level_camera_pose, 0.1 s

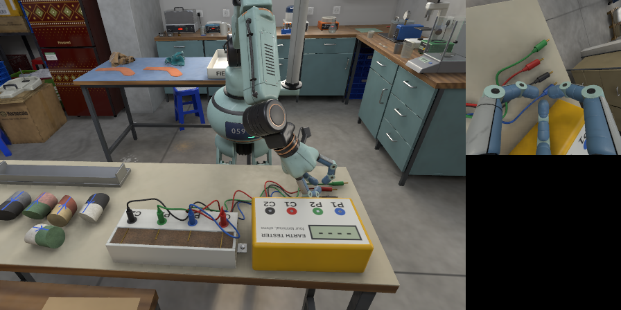R 215 463 534, 61 79 0, 39 -30 -87, 17, tips 0 -16 133, 14 8 133, -14 8 133. Base. Camera 516, -2 56 83, 100 3 0
R554616384561579500539470413017t500500500i500500500m500500500 B500500500

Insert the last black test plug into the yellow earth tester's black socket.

R555618384561579501540470413017
